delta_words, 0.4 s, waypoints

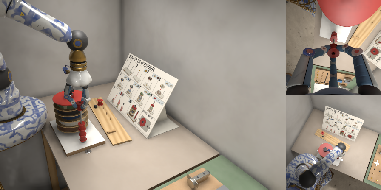R -228 474 822, -4 100 -1, 95 4 31, 18, tips 0 -17 146, 16 9 146, -14 8 146. Base. Camera 676, 2 46 89, 100 -4 0

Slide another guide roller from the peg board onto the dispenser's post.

R left 1 down 26 tipaway 0 close 15t500508496i489494494m510494494
